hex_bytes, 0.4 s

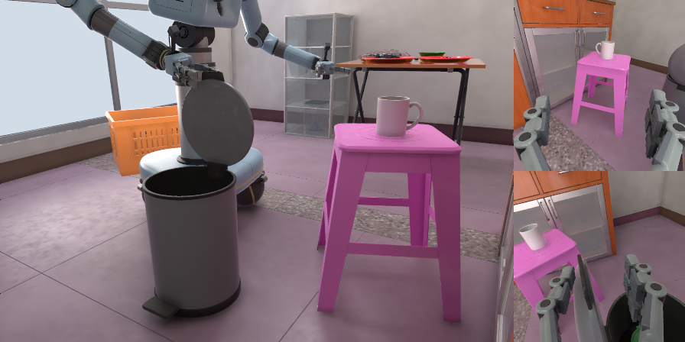R -138 80 1055, 71 23 -67, -70 14 -70, 60. L 317 115 1626, 14 7 -99, -99 -1 -14, 104. Camera 687, -1 31 95, 100 2 0

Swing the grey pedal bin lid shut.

784C7D9476917DBB446C1800800800800800800000
